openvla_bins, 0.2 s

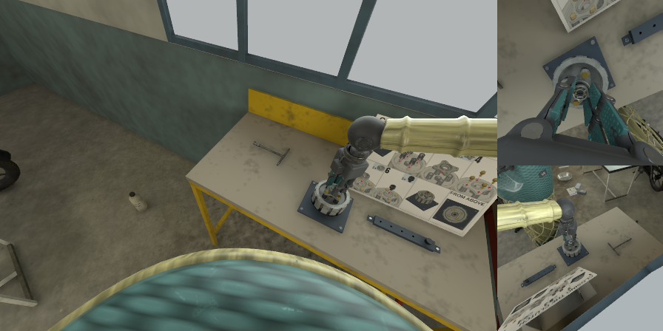R 295 65 707, 1 63 78, 25 75 -61, 25. Base. Camera 729, 0 -63 -77

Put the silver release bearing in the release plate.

128 129 129 128 128 128 36 128 128 128
